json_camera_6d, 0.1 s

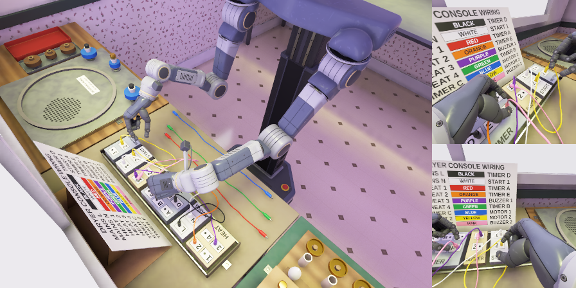R -267 -30 1007, 16 92 36, -93 26 -26, 10, tips 15 29 124, 16 65 126, 6 43 72, -10 41 63, -21 39 59. L -193 119 957, -25 7 97, 94 -21 26, 10, tips 15 -29 125, 15 -65 125, 7 -43 72, -10 -41 66, -21 -40 59. Base. Camera 920, 7 -62 -78
{"right": {"position": [-0.267, -0.030, 1.007], "rotation": [0.335, 0.292, -0.896, -0.929, 0.259, -0.263], "gripper": 0.010, "thumb": [0.015, 0.029, 0.124], "index": [0.016, 0.065, 0.126], "middle": [0.006, 0.043, 0.072], "ring": [-0.010, 0.041, 0.063], "little": [-0.021, 0.039, 0.059]}, "left": {"position": [-0.193, 0.119, 0.957], "rotation": [-0.219, -0.976, 0.017, 0.943, -0.207, 0.261], "gripper": 0.010, "thumb": [0.015, -0.029, 0.125], "index": [0.015, -0.065, 0.125], "middle": [0.007, -0.043, 0.072], "ring": [-0.010, -0.041, 0.066], "little": [-0.021, -0.040, 0.059]}, "base": [0.000, 0.000, 0.000]}

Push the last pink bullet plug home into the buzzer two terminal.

{"right": {"position": [-0.272, -0.048, 1.010], "rotation": [0.415, 0.284, -0.864, -0.890, 0.325, -0.321], "gripper": 0.011, "thumb": [0.015, 0.028, 0.124], "index": [0.015, 0.065, 0.126], "middle": [0.006, 0.043, 0.074], "ring": [-0.010, 0.041, 0.064], "little": [-0.021, 0.039, 0.060]}, "left": {"position": [-0.188, 0.115, 0.936], "rotation": [-0.219, -0.976, 0.017, 0.943, -0.207, 0.260], "gripper": 0.010, "thumb": [0.015, -0.029, 0.125], "index": [0.015, -0.065, 0.125], "middle": [0.006, -0.043, 0.074], "ring": [-0.010, -0.040, 0.065], "little": [-0.021, -0.039, 0.060]}, "base": [0.000, 0.000, 0.001]}
